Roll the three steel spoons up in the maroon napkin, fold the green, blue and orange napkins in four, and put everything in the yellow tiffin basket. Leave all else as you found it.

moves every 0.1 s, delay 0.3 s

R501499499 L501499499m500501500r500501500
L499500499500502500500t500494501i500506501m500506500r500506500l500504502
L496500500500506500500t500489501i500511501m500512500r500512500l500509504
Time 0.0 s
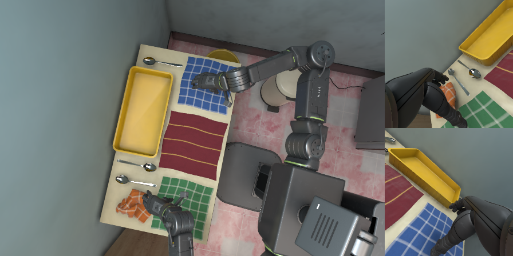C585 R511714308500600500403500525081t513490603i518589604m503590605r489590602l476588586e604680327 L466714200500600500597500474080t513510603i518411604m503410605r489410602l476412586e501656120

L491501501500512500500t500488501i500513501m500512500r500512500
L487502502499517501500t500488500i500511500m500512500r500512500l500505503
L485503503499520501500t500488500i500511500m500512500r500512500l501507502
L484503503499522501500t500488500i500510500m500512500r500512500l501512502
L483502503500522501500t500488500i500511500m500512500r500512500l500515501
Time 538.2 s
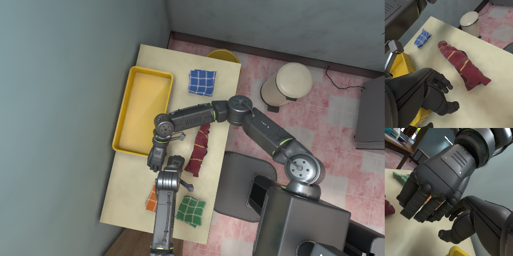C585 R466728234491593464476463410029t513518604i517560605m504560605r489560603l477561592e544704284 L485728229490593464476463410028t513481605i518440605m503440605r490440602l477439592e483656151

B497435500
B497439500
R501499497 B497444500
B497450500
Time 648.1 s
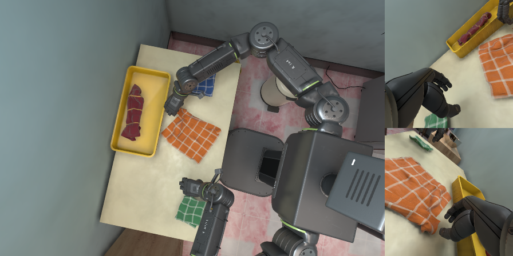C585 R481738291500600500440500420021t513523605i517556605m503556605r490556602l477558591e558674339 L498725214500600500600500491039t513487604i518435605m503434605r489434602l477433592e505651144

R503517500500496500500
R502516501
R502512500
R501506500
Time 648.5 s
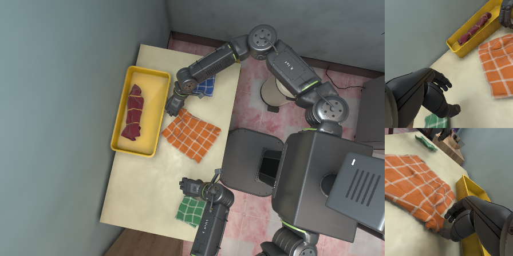C585 R481743291500600500445500417021t513523605i517556605m503556605r490556602l477558591e558677339 L498725214500600500600500491039t513487604i518435605m503434605r489434602l477433592e505651144

hold
Rt500501500
hold
hold
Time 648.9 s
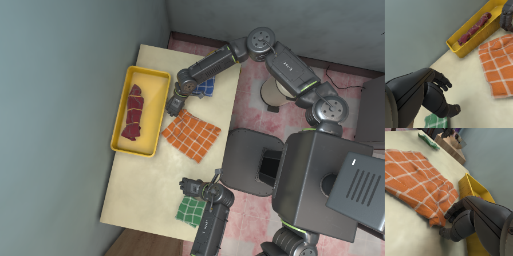C585 R482746291500600500446500416021t513522605i517556605m503556605r490556602l477558591e558679338 L498725214500600500600500491039t513487604i518435605m503434605r489434602l477433592e505651144

Rt500506500i500495500m500495500r500495500l500495500
hold
Rt500506500i500495500m500495500r500495500l500495500
Rt500508499i500494500m500495500r500495500l500495500
Rt500509499i500495500m500495500r500495500l500495500
Rt500509499i500494500m500494500r500495500l500495500
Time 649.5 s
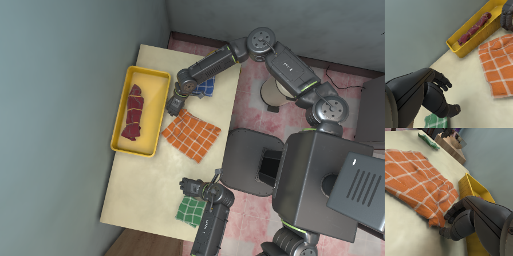C585 R482746291500600500446500416016t513523605i517552605m503552605r490553602l477555591e558679338 L498725214500600500600500491039t513487604i518435605m503434605r489434602l477433592e505651144

Rt500508499i500494500m500494500r500495500l500495500
Rt500508499i500494499m500494500r500495500l500495500
Rt500508499i500493498m500494499r500495500l501495500
Rt500508499r500494500l501495500
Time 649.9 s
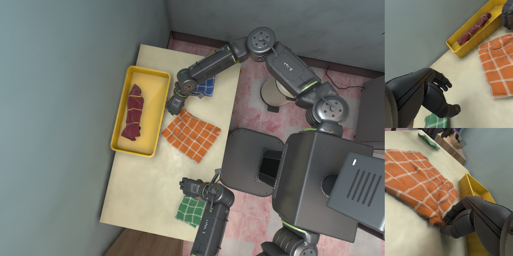C585 R482746292500600500445500416006t513528605i518547606m503546606r490547602l476549591e558679338 L498725214500600500600500491039t513487604i518435605m503434605r489434602l477433592e505651144

Rt500508499m500497500l501496500
Rt500508499i500499500m500499500l500497500
Rt501516494i499495498m501496498
Rt503527488i498488494m501493496
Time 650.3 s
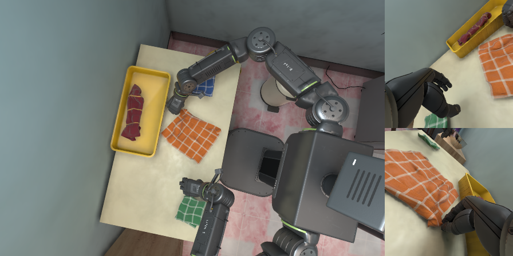C585 R482746291500600500446500416000t513532606i518541605m503539605r489541603l477543592e558679338 L498725214500600500600500491039t513487604i518435605m503434605r489434602l477433592e505651144

Rt504535482i497483491m501491495
Rt505533483
Ri497485492
hold
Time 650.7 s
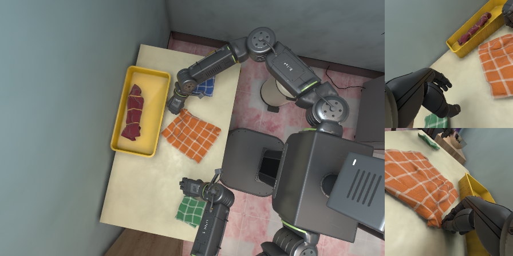C585 R482746291500600500446500416000t512536605i518540605m503538605r489538602l477540592e558679338 L498725214500600500600500491039t513487604i518435605m503434605r489434602l477433592e505651144

hold
hold
hold
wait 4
R503497501
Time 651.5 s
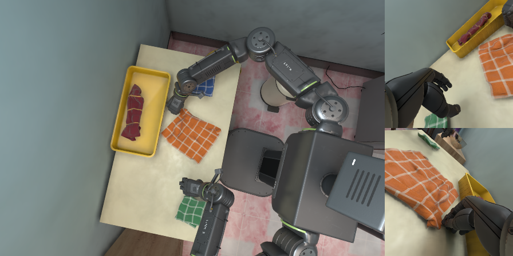C585 R481746291500600500446500416000t512540604i518540605m504538605r489538602l477540592e558679338 L498725214500600500600500491039t513487604i518435605m503434605r489434602l477433592e505651144

R503493503
R503490505
R503487506t505528485m500491495
R503487505
R503487505e501492503
R502491503t505528485
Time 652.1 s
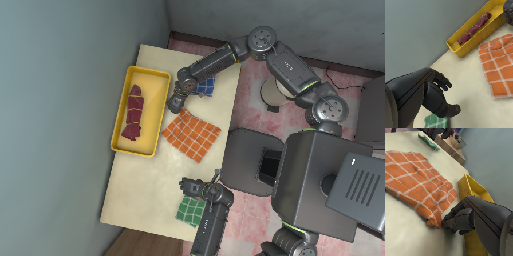C585 R482744292500600500446500416000t512541604i518540605m504539605r489538602l477540592e559679339 L498725214500600500600500491039t513487604i518435605m503434605r489434602l477433592e505651144

Rt501497501i500501500m500501500r500502500l500501500
Rt501496501i500502501m500503500r500504500l500504500
Rt501496500
Rt500497499m500502500
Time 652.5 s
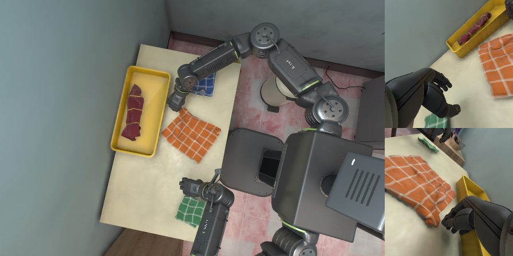C585 R483741294500600500446500416000t511541604i518540605m503539605r489538602l477540592e560676340 L498725214500600500600500491039t513487604i518435605m503434605r489434602l477433592e505651144

Rt500499499i500499500
Rt500500499i500498499m499501500
Rt501502499
Rt500501500
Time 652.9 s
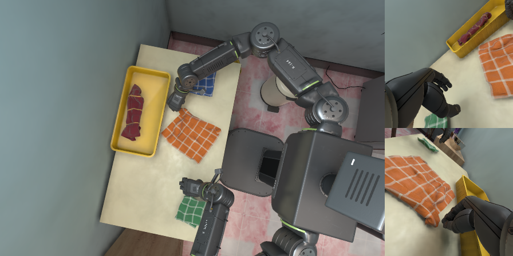C585 R483741294500600500446500416000t511538604i518543606m503541605r489542602l477543592e560676340 L498725214500600500600500491039t513487604i518435605m503434605r489434602l477433592e505651144

Rt501501499i500501500
Rt501501499
R501499500t500500499i501501501
Rt500502499
hold
R501499499501500500500i501500500m499501501r500501500l500501500
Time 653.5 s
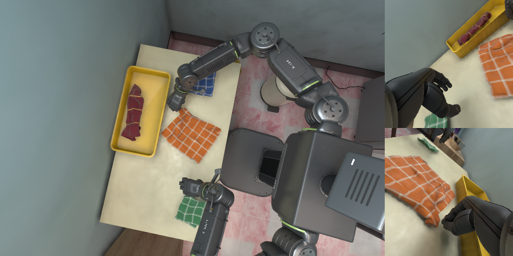C585 R483741294500600500446500416000t511537603i519541605m502541605r489542602l477543592e560676340 L498725214500600500600500491039t513487604i518435605m503434605r489434602l477433592e505651144

R501498497503500498500t500494500i500504501m499506501r500506500l499505501
R501497495505500497500t500484502i501512502m499513502r500514500l499512501
R501496492508500494500t500479501i500518501m499516501r499514500l500516500
R501495490511501493500i500516501r500510500l501511500
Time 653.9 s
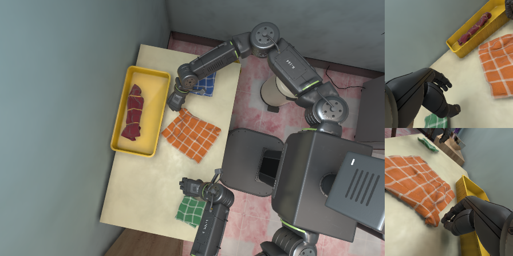C585 R483741294500600500446500416000t511538602i520543606m502541605r489542602l477544592e560676340 L498725214500600500600500491039t513487604i518435605m503434605r489434602l477433592e505651144

R501495489513501492500t500491500i499510499m500508500l501507499
R500494489514502492500i498503498m502505499r501505500l501504499
R501495488514502491500t501499500
R501496488514501491500t501500500
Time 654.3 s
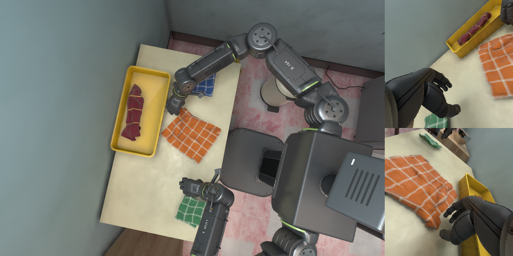C585 R483740292507599509446511417028t511519603i520561607m501557606r489557602l476559592e556673338 L498725214500600500600500491039t513487604i518435605m503434605r489434602l477433592e505651144

R501498488513501491500t501501501
R501501489511501493500t501501501i499499500m501499500
R502504492507501495500
R503507494e490498490
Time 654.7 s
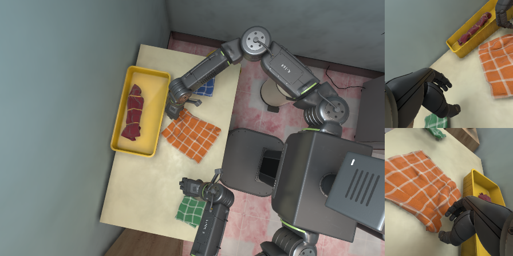C585 R483738289517596524446529421032t512517604i518562605m503561605r490561602l477563591e550669333 L498725214500600500600500491039t513487604i518435605m503434605r489434602l477433592e505651144

R504509498502500499500e494501494
R503509499
R503509500
R502508500
